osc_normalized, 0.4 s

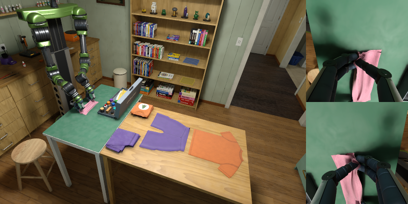R 520 -319 826, 2 0 -100, -98 -18 -2, 0, tips 0 -5 142, 12 6 144, -12 6 145. L 488 -150 826, 2 0 -100, 99 16 2, 0, tips 0 4 142, 12 -8 145, -12 -7 144. Base. Camera 1692 -1151 1895, -37 72 -58, 87 50 6

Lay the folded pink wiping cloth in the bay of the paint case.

[0.050, 0.009, 0.110, 0.002, 0.016, 0.005, 1.00, 0.000, 0.000, 0.000, 0.000, 0.000, 0.000, 0.000, 0.000, 0.000, 0.053, 0.006, 0.112, -0.002, 0.020, -0.001, 1.00, 0.000, 0.000, 0.000, 0.000, 0.000, 0.000, 0.000, 0.000, 0.000, 0.000, 0.000, 0.000]
